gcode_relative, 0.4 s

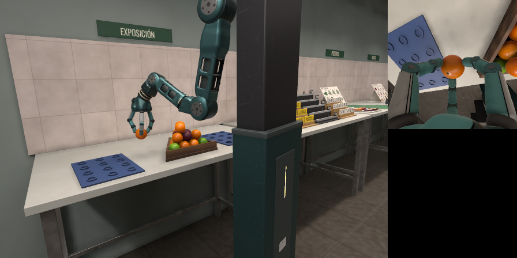R 455 120 136, 7 8 -99, -84 -53 -10, 46, tips 0 -30 152, 28 16 152, -27 16 152. Base. Camera -437 603 323, 72 -66 -19, -68 -73 -4

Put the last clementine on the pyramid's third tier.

G91 G1 X-31.6 Y-76.1 Z42.5 A3.9 B-1.6 C-11.0 S30.9
